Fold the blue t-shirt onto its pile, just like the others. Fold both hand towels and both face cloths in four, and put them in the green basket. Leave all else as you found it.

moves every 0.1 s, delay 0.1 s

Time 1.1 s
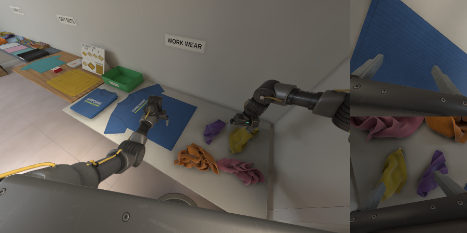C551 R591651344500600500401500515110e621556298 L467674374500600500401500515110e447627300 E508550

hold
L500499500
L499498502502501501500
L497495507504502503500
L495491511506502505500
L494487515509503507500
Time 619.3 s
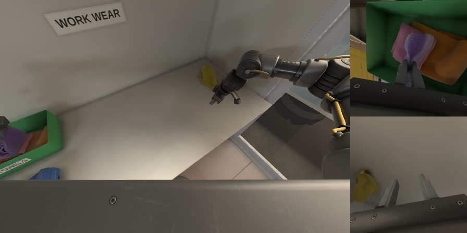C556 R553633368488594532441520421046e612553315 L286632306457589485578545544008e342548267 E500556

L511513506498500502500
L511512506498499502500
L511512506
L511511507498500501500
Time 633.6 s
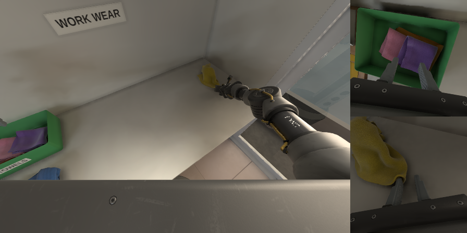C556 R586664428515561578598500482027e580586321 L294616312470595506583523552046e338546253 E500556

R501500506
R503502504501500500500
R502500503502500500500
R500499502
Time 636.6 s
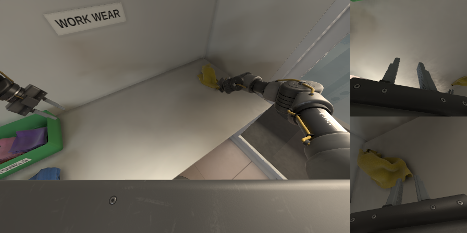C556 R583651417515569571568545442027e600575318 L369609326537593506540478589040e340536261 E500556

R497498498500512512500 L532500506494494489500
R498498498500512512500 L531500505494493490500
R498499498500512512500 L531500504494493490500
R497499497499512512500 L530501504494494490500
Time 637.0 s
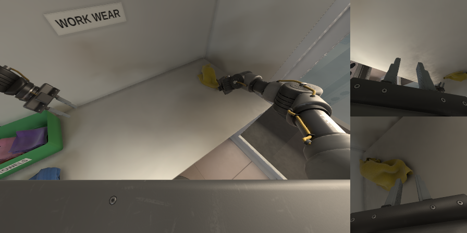C556 R582650416515572568548555431030e600577317 L382609328550587502529482594037e342537265 E500556

R497499498499512512500 L528501504494494490500
R497498498500512512500 L527501504494493490500
R498499498500512511500 L525501503494493490500
R498499498500512511500 L524501502494493489497
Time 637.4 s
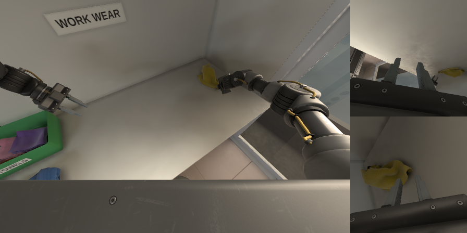C556 R581650416514575565525561425030e600578317 L394609330562579499517487598037e342540268 E500556

R498499498499512512500 L523502501494493489500
R498499499499512512500 L522502501494493490500
R498499499500513512500 L520503500494493490500
R498500499500511511500 L517502500494494491500
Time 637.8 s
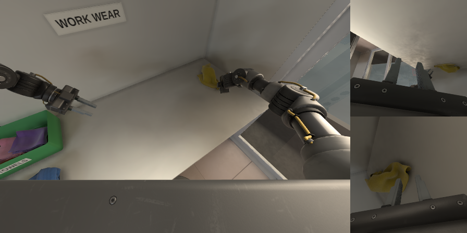C556 R580650415513578562501562422030e599580317 L404610330573569499506495600034e342544268 E500556

R499500499500508508500 L512502499496496493500
R500500499500505505500 L508501500498497495500
hold
hold
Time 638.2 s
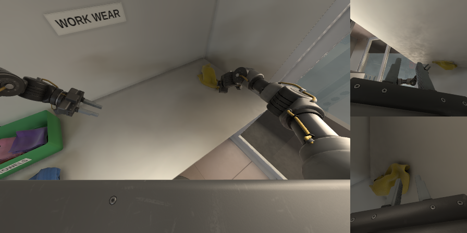C556 R580650415511579561486562423030e599581316 L408611330579562500500500600034e342546268 E500556

R500499500500500500500
hold
R501500500
R502500499500501500500 L499500499 B500500502
R504500498 L498500498 B500500505
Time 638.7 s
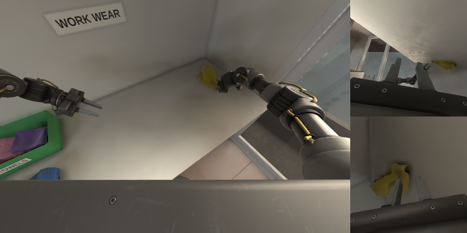C556 R580650415511579561485562423030e599581316 L408611330579561500500500600034e342546267 E500556

R505500498 L496500496500499500500 B500500509
R506500497 L495500495 B500500511
R508499496500501500500 L495499496500499500500 B500500513
R512499494500502500500 L496499497500499500500 B500500515
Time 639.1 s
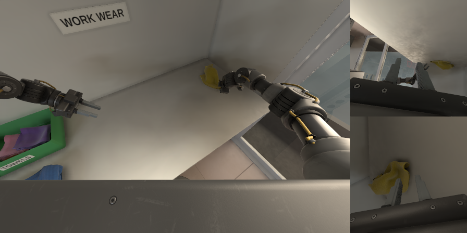C556 R583650413512579560485562423030e601581315 L406611329579561501499500600034e341546265 E500556

R517500493500503500500 L496500497 B500500517
R520501491500503500500 L496500496500499500500 B500500519
R521500489500503500500 L497500496 B500500520
R523500488500503500500 L497500497500499500500 B500500522
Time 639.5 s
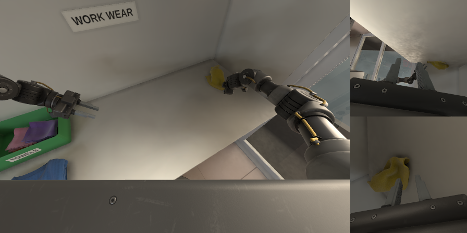C556 R590650410514579560481562423030e607581312 L404611327579561502497500600034e340547263 E500556

R526499487500504500500 L498500498500499500500 B500500523
R527500486500504500500 L498499498 B500500523
R529500484500505500500 B500500523
R530500483500505500500 L499500499 B500500524
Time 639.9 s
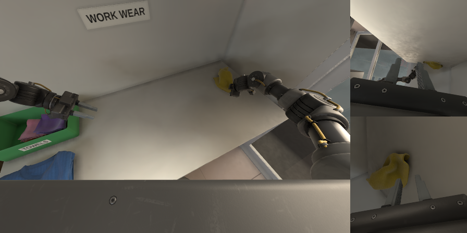C556 R601650404518579559477562425030e615582306 L404611327579561503496500600034e340547262 E500556

R529500483500505500500 B500500524
R529500482500504500500 B500500523
R529500481500504500500 B500500522
R529500481500505500500 L502500501 B500500521
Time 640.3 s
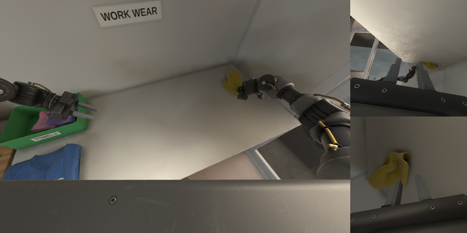C556 R614650396522579558472562427030e624581299 L403611327579561503496500600034e340547261 E500556

R526500482500504500500 B500500520
R525501482500504500500 L502499502 B500500518
R523500483500504500500 L503499502 B500500516
R522499484500504500500 L504500503500501500500 B500500514
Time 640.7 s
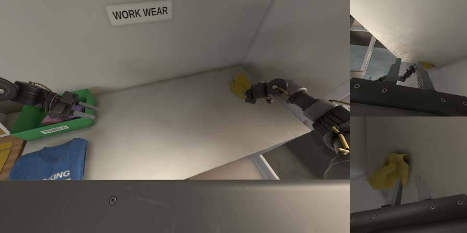C556 R624650389526578556468562429030e631580292 L404611327579561503496500600034e340547262 E500556

R520500485500503500500 L504500503 B500500511
R517501487500503500500 L504500503500501500500 B500500509
R514500489 L504500503500501500500 B500500507
R510500491499502500500 L504500503 B500500505
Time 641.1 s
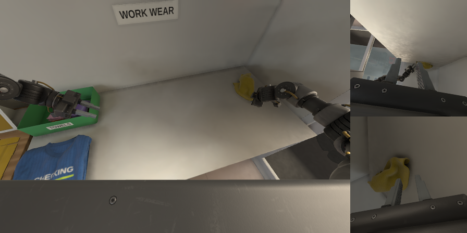C556 R631650383528578555465562430030e635579287 L406611329579561502498500600034e341547265 E500556

R508500493 L504500504500501500500
R507500494500501500500 L505500504500502500500
R507500495500501500500 L504500503
L503500502
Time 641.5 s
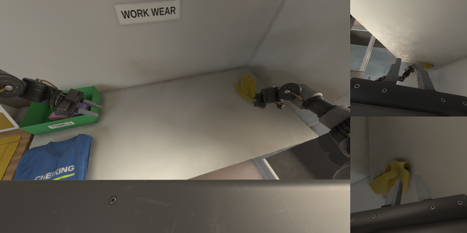C556 R635650380529579554463562430030e636579285 L408611330579561500500500600034e342546267 E500556

hold
R500499499
hold
hold
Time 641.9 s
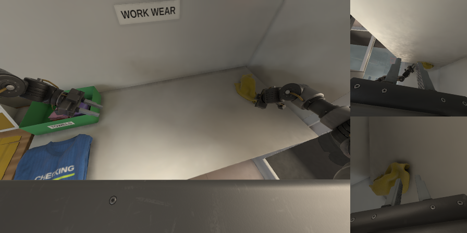C556 R635650380529579554463561430030e637579285 L408611330579561500500500600034e342546268 E500556

R499500501 L500499499
hold
R500500500 L500500500
R501501501
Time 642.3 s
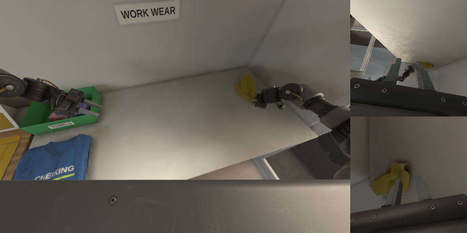C556 R635650380529579554463561430030e637579285 L408611330579561500500500600034e342546268 E500556

R503502503500501500500
R504503506499503501500
R506505508499504501500
R506506510498505501500
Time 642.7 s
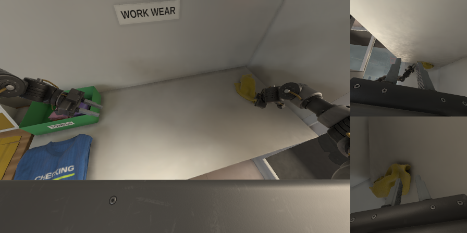C556 R636651383530580553460560431030e634580287 L408611330579561500500500600034e342546268 E500556

R507507510498505501500
R507506511499504501500
R507506511499504501500
R505505509499504500500
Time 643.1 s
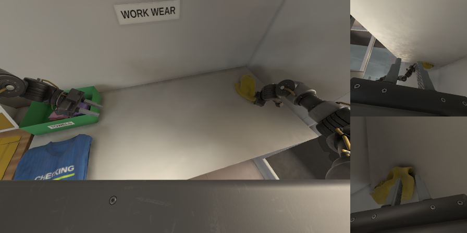C556 R639654387532581549455558432030e629581293 L408611330579561500500500600034e342546268 E500556

R504503506499503500500
R503502503499502500500
hold
hold
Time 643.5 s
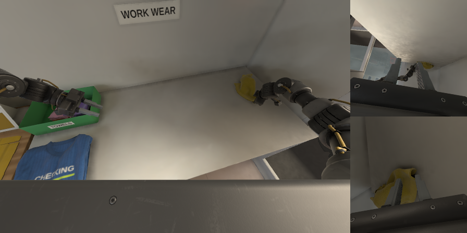C556 R641655389533582547453557433030e627581296 L408611330579561500500500600034e342546268 E500556

R500500501500500500497
R502502502498500501500
R503504504496499503500
R504505505495498504500
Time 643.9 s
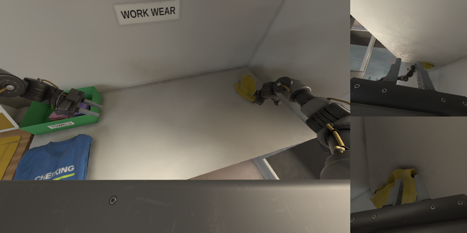C556 R641656390532584544452555431027e625581298 L408611330579561500500500600034e342546268 E500556

R503506504495498504497
R503505504495499503500
R503505504495499503500
R503505503
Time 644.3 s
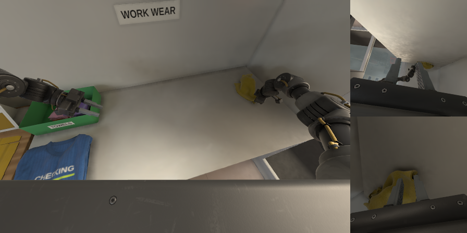C556 R643658392526588539451547426024e617579306 L408611330579561500500500600034e342546268 E500556

R503506503
R503507503500500500500
R502507504
R503507504
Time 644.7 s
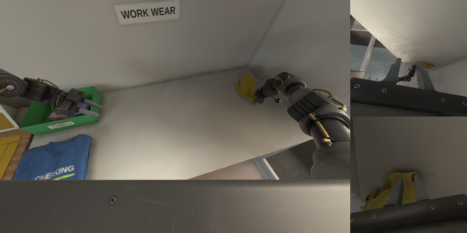C556 R644661393525589538451546426024e612580310 L408611330579561500500500600034e342546268 E500556

R501506504
R501504502
hold
R501500499
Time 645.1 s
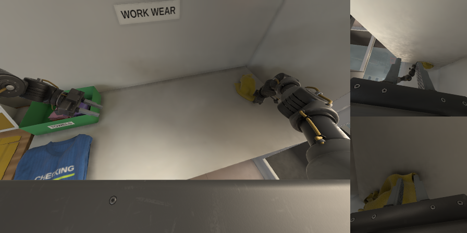C556 R645663394525589538451546426024e606580313 L408611330579561500500500600034e342546267 E500556

hold
hold
R499501499500500500494
R499501499500500500488
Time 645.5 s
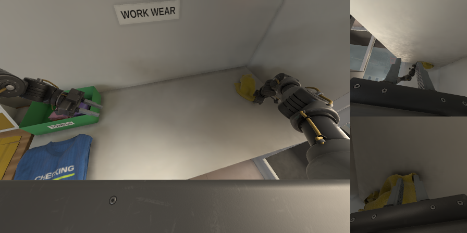C556 R644663394525589538451546426024e607580312 L408611330579561500500500600034e342546268 E500556

R499501498
R499501498500500500486
hold
R499500499
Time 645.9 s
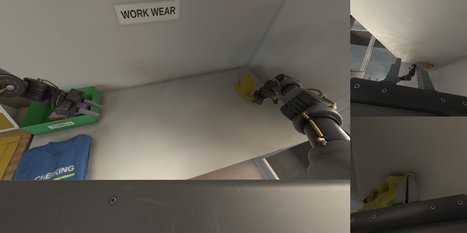C556 R644663393525589538451546426002e609581311 L408611330579561500500500600034e342546268 E500556

R499500499
hold
hold
hold
hold
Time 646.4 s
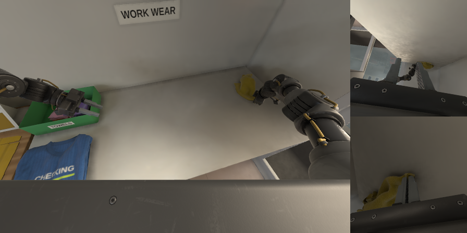C556 R644663393525589538451546426002e610581310 L408611330579561500500500600034e342546268 E500556

R500497499
R500494498
R499490495
R497486493
R495483492
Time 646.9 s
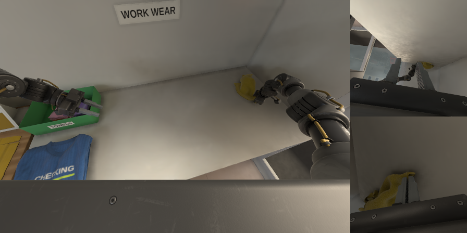C556 R643660392526589538451546426002e617580306 L408611330579561500500500600034e342546268 E500556

R494482492
R492480492498499500500
R491479492497499500500
R488476491496498499500
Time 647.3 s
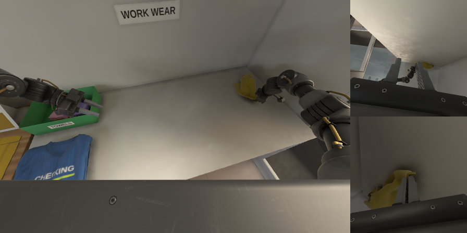C556 R640652389525589537452545425002e623576302 L408611330579561500500500600034e342546268 E500556

R485473490496498499500
R483470490496498499500
R481469489495498499500
R478468489495498499500e500481506
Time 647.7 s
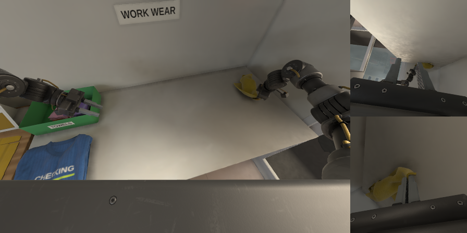C556 R634641384526591534454542422002e625571301 L408611330579561500500500600034e342546268 E500556

R476468489495498499500e499477507
R475468489495498499500e498472508
R474469489495497499500e497462509
R473470489495497500500e497454508 Le500499500
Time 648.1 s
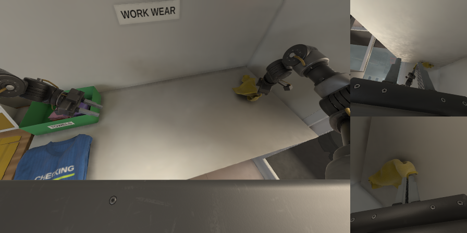C556 R624628380527592529458538418002e625560304 L408611330579561500500500600034e342546268 E500556

R473470488495497501500e495452507 Le500499500
R472471487495496501500e494455504
R469469487495495501500e491455504
R468469487495495501500e488457504
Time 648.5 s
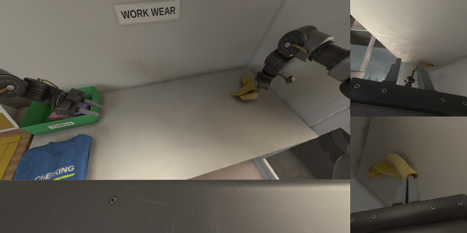C556 R613615375525594525462533414002e623540306 L408611330579561500500500600034e342546268 E500556

R466468487495495501500e486458503
R464469487495495502500e483459503
R462469486496495502500e480458502
R462470486496495501500e477457501
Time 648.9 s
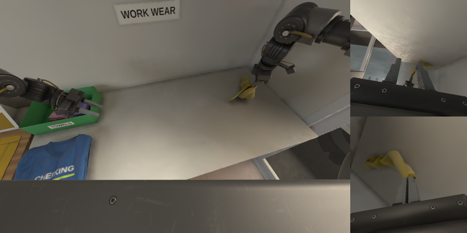C556 R599602369522595521468527409002e616523307 L408611330579561500500500600034e342546268 E500556

R461470486496494501500e474456499
R461470486495495502500e471456498
R461472486495495502500e469458496
R461473487496495501500e471465496
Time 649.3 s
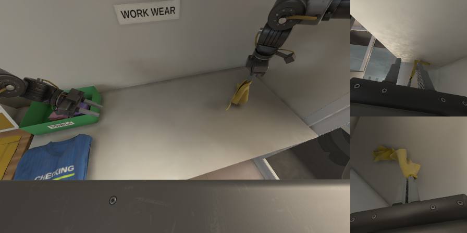C556 R582590364519597517474521406001e605505306 L408611330579561500500500600034e342546268 E500556

R462475487496495501500e471470495
R471481490497496501500e479479496
R486491495498498501500e490490498
hold
